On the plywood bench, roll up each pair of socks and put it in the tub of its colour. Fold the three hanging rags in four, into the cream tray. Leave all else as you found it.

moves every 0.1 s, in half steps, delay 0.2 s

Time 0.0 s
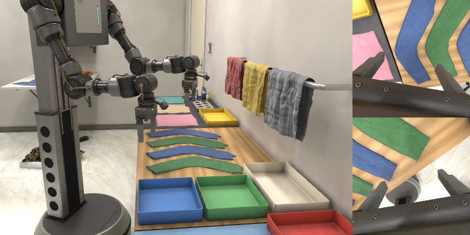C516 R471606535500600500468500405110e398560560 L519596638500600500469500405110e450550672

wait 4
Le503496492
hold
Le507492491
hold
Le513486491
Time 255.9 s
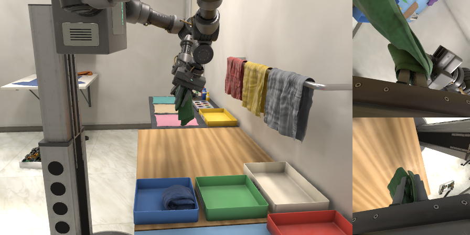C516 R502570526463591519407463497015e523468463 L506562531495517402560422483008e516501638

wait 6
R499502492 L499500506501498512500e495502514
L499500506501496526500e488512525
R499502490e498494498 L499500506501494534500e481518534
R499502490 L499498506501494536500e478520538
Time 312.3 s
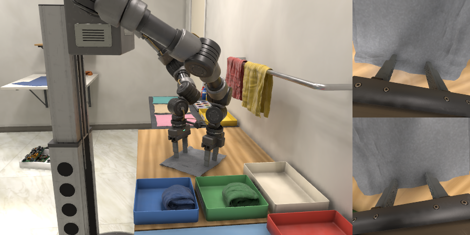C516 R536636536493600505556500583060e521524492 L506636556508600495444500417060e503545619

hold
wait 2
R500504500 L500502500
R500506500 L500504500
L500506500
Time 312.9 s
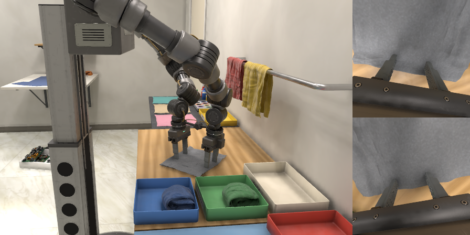C516 R536636536493600505556500583060e520525493 L506636556508600495444500417060e502545618

R500504502 L500506500
R498506502 L500506500
hold
R498504500
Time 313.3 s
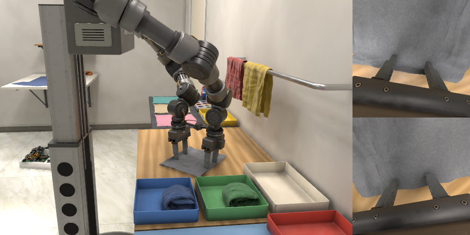C516 R536637536493600505556500583060e520525493 L506637556508600495444500417060e502545618

hold
R500504500
R500504500500500502493 L500504500500500500493
hold
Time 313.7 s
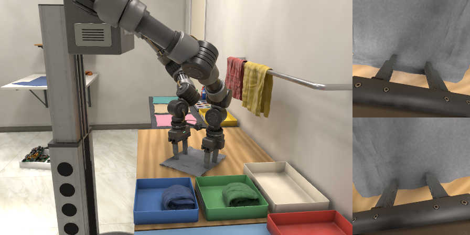C516 R536637536493600505556500583060e520525493 L506637556508600495444500417060e502545619

hold
hold
hold
hold
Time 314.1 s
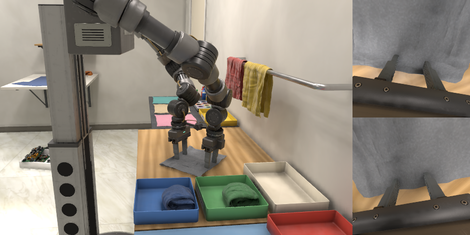C516 R536637536493600504556500583053e519525494 L506637556508600495444500417053e502545619

R498504500500500500493 L500506500500500500493
hold
hold
R500506500502500500504 L500504500
hold
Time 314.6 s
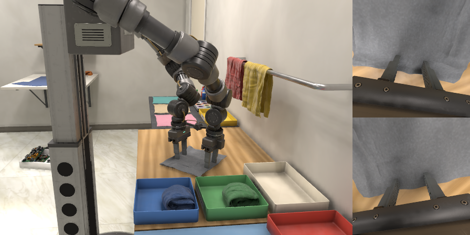C516 R536637536493600504556500583048e520525493 L506637556508600495444500417047e502545618

R500504500
R500504500500500502493 L500504502500500500493
hold
hold
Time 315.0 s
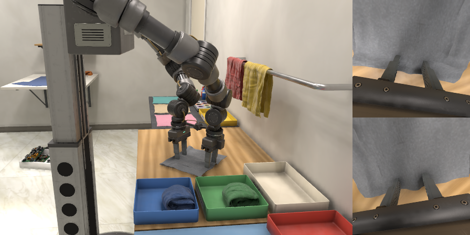C516 R536637536493600505556500583047e520525493 L506637556508600495444500417046e502545619

L500506500
R500506498500500500493 L500506500500500500493
hold
L500504502
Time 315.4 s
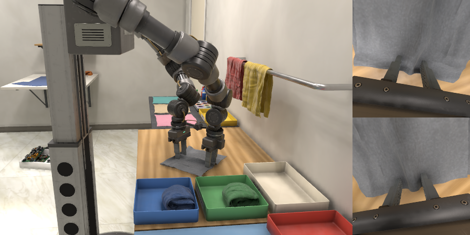C516 R536637536493600505556500583034e519525493 L506637556508600495444500417034e502545619

R500504500
R500504500500500500493 L500506502500500500493
hold
R500506500500500500497
hold
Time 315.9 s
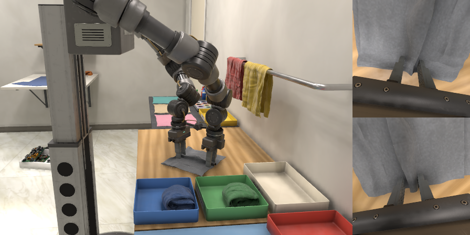C516 R536637536493600505556500583027e520525493 L506637556508600495444500417027e502545619

R500504498500500500495 L500504502502500500493
hold
L502506502500500500497
R500506500
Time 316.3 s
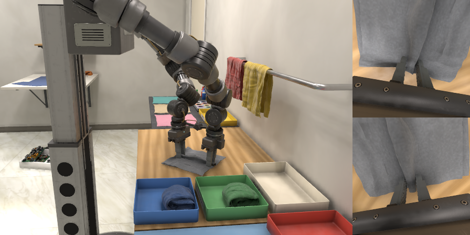C516 R536637536493600505556500583020e520525493 L506637556508600495444500417021e502545618

R500506500500500500493 L502506502500500500495
R500504500
L500504502
hold
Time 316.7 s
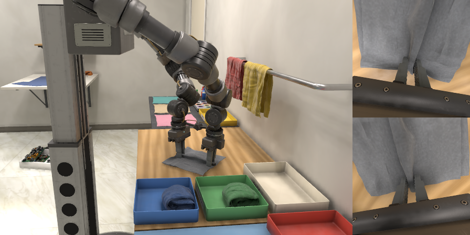C516 R536637536493600505556500583015e520525493 L506637556508600495444500417015e502545619

R500506500500500500494 L500506502500500500494
hold
R500504500
hold
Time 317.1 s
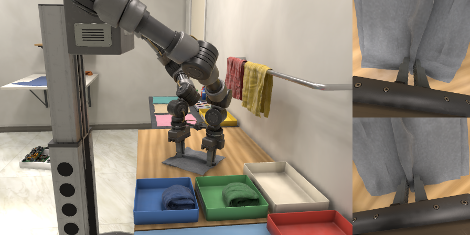C516 R536637536493600505556500583013e520525493 L506637556508600495444500417011e502545619

R500504500502500502493 L500504502500500500494
L500506502500500500494
hold
hold
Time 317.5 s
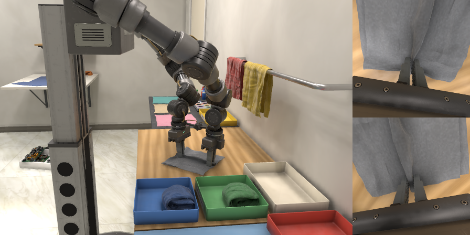C516 R536637536493600505556500583012e520525493 L506637556508600495444500417006e502545619

L500504500
R500506500 L500504502500500500490
hold
R500504500 L498506502
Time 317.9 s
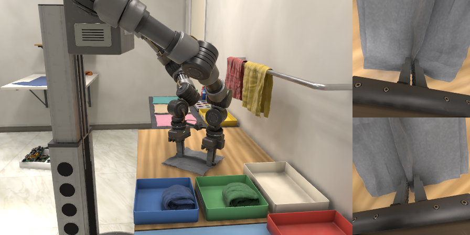C516 R536637536493600505556500583012e520525493 L507637556508600495444500417003e502545619

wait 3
R502502500 L500504502
R502500500 L500502502
R502498500 L500500502
R500498500 L498498502
R500496500 L498496502
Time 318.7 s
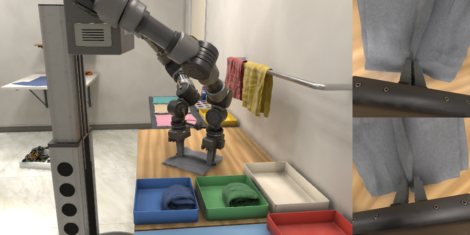C516 R536637536493600505556500583012e520525493 L507637556508600495444500417003e502545619

R500494500 L498494500
R500492500 L500494500
R500492498 L500492500
R500490498 L500490500
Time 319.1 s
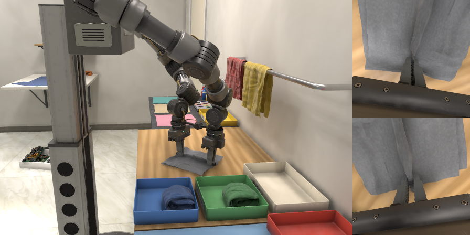C516 R536636536493600505556500583012e520525492 L506636556508600495444500417003e502545619

R500488498 L500488500
R500486500 L500486500
R500484500 L500484500
R500482500 L500482500
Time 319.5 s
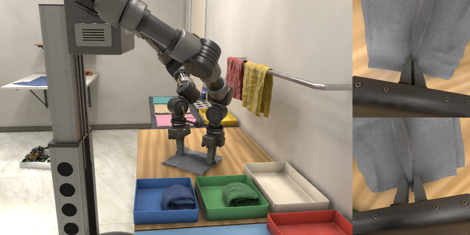C516 R536634536493600505556500583012e521523491 L506634556508600495444500417003e503544619

R500484500 L500484500
R500486500 L500486500
hold
R500496500
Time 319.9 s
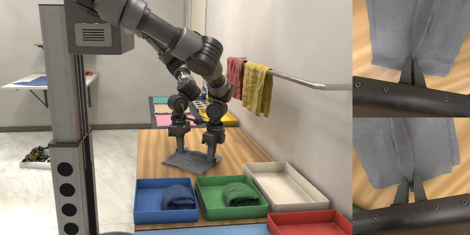C516 R536631536493600505556500583012e523521489 L506631556508600495444500417003e503544620

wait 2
R500492500 L500492500502502500500
R500482500 L500482500
R500470500 L500468500500502500500
R500462498 L498462500e516482500
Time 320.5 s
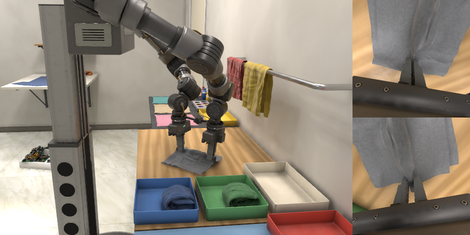C516 R536629536493600505556500583012e524520488 L507629556508600495444500417003e504543619

R498458500 L500456500e526472497
R500456500 L500456500e537462490
R498458500 L498456500e539458488
R500454500 L500456500e542452486
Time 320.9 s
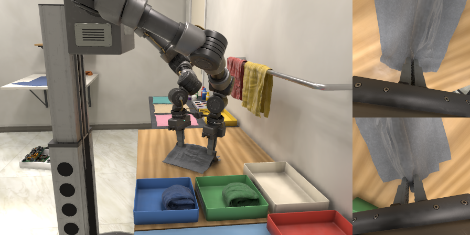C516 R536622536493600505556500583012e526515485 L507622556508600495443500418003e509538619

R500456500 L500456500e540450486
R500456500 L500456500e540448484
R500456500 L498456500e538446484
R500454502 L500456500e536442481
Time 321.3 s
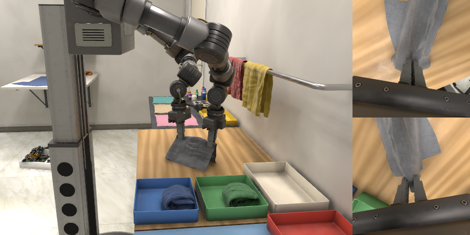C516 R536614536493600505556500583012e529510483 L506614556508600495443500418003e516529617

R500456500 L500456500e534440481
R500456500 L500456500e534438481
R500456500 L500456500e532436479
R500458500 L498456500e528438479
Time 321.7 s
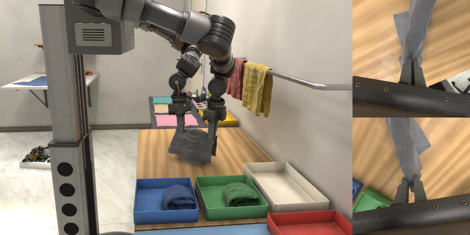C516 R536605536493600505556500583012e531504481 L507605556508600495443500418003e523518613

R500464500 L498464500e522448482
R498474500 L498474500e515460487
R500484500 L500486500
R500494500
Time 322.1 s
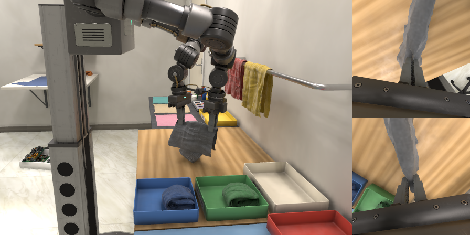C516 R536598536493600505556500583012e532500479 L506598556508600495443500417003e527508610

hold
L500500500
hold
hold
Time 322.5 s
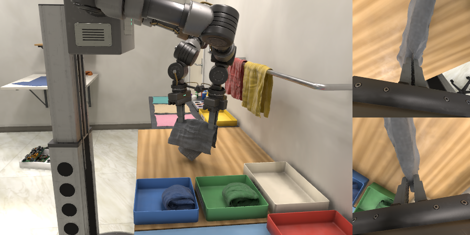C516 R536596536493600505556500583012e532499479 L506596556508600495443500418003e528506610

hold
hold
hold
hold
